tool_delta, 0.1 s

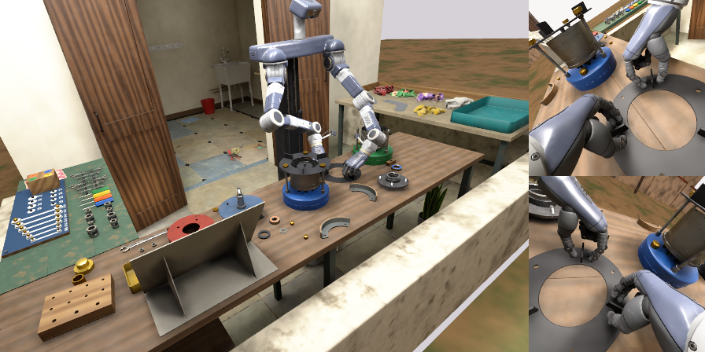R 261 763 1445, 18 98 9, -3 10 -99, 23, tips 15 28 124, 24 66 125, 6 65 124, -10 40 66, -21 39 59. L 377 763 1372, -9 98 16, 89 1 46, 23, tips 15 -27 124, 24 -66 125, 6 -65 124, -10 -40 66, -22 -39 60. Base. Camera 782, -4 47 88, 100 9 0

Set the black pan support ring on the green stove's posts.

R499499504501500500502t500500500i500500500m500503503r500500500l500500500 L499502503499500500501t500499500i500500500m500497501r500500499l501500500 B500500500
